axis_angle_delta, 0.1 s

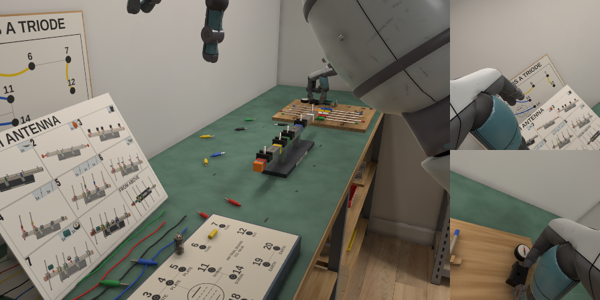R 736 -746 37, 3 -2 -100, 91 -41 3, 17, tips 22 32 153, 23 84 155, 9 54 92. L 625 548 452, 42 -7 -91, -89 16 -42, 119, tips 21 14 152, 30 -130 154, 6 -130 154. Base. Camera 286 1056 498, 42 -83 -37, -89 -45 0

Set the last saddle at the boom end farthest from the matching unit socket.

right position: 0.0 0.0 0.0; gripper: 0.0; thumb: 0.2 2.0 -0.6; index: 0.3 -2.0 -0.6; middle: 0.0 0.0 -0.3
left position: 0.0 0.0 0.0; thumb: 0.0 0.0 0.0
base: 0.0 0.0 0.0
